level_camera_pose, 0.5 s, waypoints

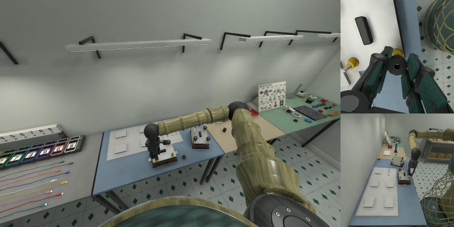R -100 695 411, 0 100 0, -20 -1 -98, 27. Base. Camera 831, 0 64 77, 100 0 0
R475674353500600500480499402027 B500500500

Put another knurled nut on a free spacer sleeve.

R475679353499600499480499402017
